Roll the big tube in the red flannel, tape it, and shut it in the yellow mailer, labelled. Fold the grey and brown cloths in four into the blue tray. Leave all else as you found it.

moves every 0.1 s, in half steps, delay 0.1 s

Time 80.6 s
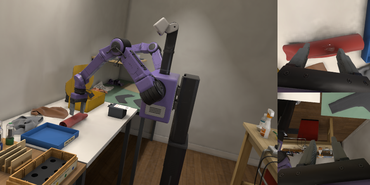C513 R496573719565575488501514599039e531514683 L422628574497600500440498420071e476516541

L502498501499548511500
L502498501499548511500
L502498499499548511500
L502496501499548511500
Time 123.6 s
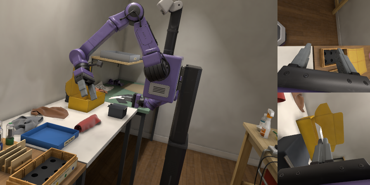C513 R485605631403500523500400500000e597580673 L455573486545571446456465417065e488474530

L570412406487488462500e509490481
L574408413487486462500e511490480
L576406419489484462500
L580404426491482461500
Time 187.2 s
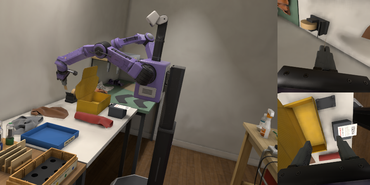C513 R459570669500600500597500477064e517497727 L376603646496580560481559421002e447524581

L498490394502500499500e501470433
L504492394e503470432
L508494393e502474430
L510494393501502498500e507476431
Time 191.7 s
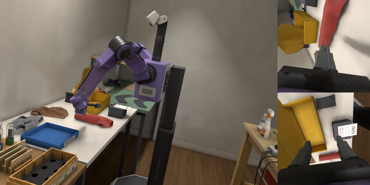C513 R459571668500600500597500477064e505519739 L435618564498552585491585448002e478516511

R485550421500496500500
R485554413500496500500
R483558409e431514435
R483558409498496501500e432518433
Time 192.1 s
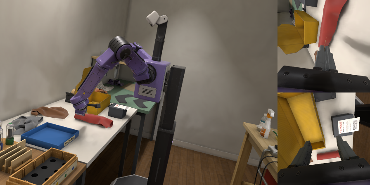C513 R457578656500600500598500479064e496520732 L435618564498552585491585448002e478516511

R485558408498496501500e435522429
R485558408e439522426
R485558408498496501500e444522423
R485558408498496501500e445530420
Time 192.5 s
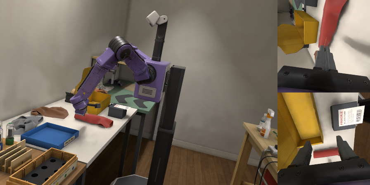C513 R454587642500600500598500480064e486523721 L435618564498552585491585448002e478516511

R483560409
R480562412499496502500
R479564414
R477566415e463542419
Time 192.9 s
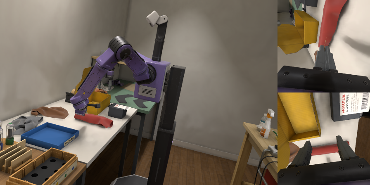C513 R452596629501600500598499482064e478527709 L435618564498552585491585448002e478516511

R477566417e467546418
R476568418e472548412
R476568418e478546411
R476568418e482552411
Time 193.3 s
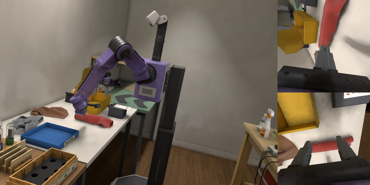C513 R448608614500600500599500483064e472535693 L435618564498552585491585448002e478517511

R476568418
R476568418
R478562425
R481552437
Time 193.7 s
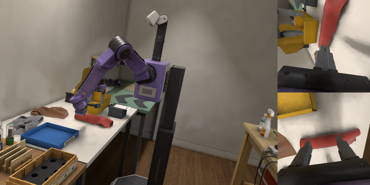C513 R444617603500600500599500483064e470541682 L435618564498552585491585448002e478516511

R486538454
hold
hold
hold
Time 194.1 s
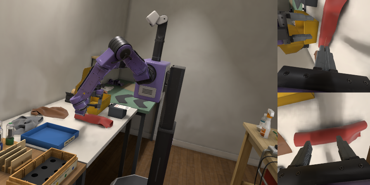C513 R442623596500600500599500483064e471546672 L435618564498552585491585448002e478516511

R500500500500500500500
R500500500
hold
hold
R498506494494500502500
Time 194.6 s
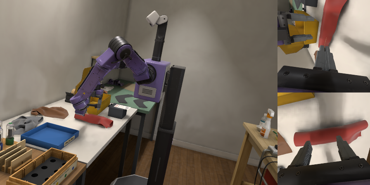C513 R442623596500600500599500483064e471547672 L435618564498552585491585448002e478516511

R495512485488500501500
R490520474480500504500e496530516
R488528466472500504500
R487534464470500505500
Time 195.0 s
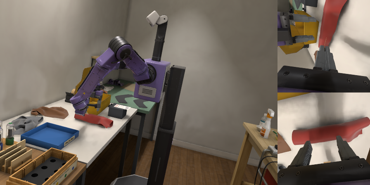C513 R442625593499600494599500483064e471548673 L435618564498552585491585448002e478516511

R490536467473500506500
R493534477
R496530487488500503500
R498522494
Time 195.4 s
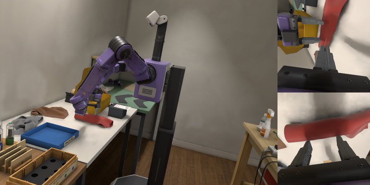C513 R440630589497598481599500483064e470554675 L435618564498552585491585448002e478516511

R499512498
hold
hold
hold
hold
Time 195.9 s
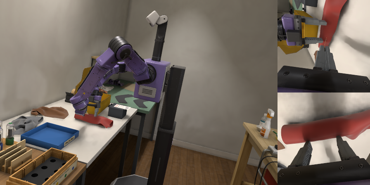C513 R440632588496598479599500483064e470556675 L435618564498552585491585448002e478516511

R500504500
R501506502
R501508504
R503506510
R503504516
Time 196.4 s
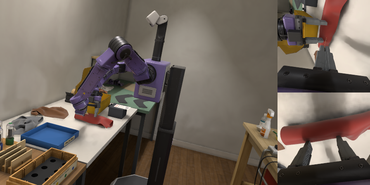C513 R440633588496598479599500483064e470556676 L435618564498552585491585448002e478516511

R504502520
R503502524e497502520
R505500524e497502524
R503500524
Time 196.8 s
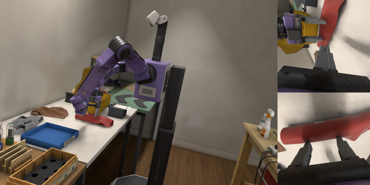C513 R440633591496598479598500483064e470556678 L435618564498552585491585448002e478516511

R505502524
R504502526
R504504526
R504506526
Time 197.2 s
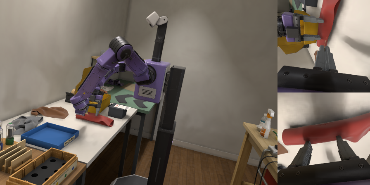C513 R441633594496598479598500483064e470555682 L435618564498552585491585448002e479517512

R503506524
R505506524
R504506522
R505506524
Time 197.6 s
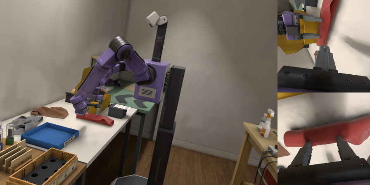C513 R442633598496598479599500483064e470554685 L435618564498552585491585448002e479517512

R504504522
R504504520
R503502516
R501502510
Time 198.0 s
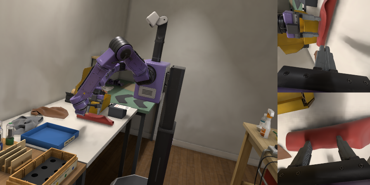C513 R442634601496598479599500483064e470554689 L435618564498552585491585448002e479517512

R500502506e502506506
Re501508502
hold
hold
